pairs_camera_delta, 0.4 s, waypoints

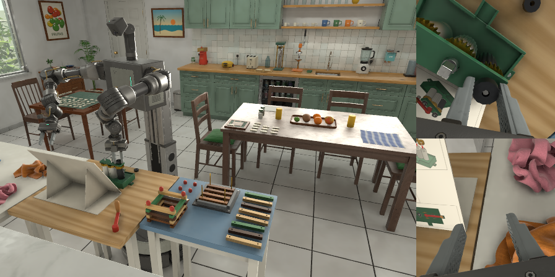R -941 27 1627, -3 93 -37, -100 -2 4, 52. L -498 126 1564, 1 92 40, 100 -1 1, 29. Base. Camera 880, -1 -92 -40

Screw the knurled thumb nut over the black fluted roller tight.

R: position x=+0 y=+0 z=+0 | L: position x=+0 y=-1 z=+1 rotation rx=+0.2 ry=+36.7 rz=+16.1 grip=+15 | base forward=+0 left=+0 turn_left=+0.0
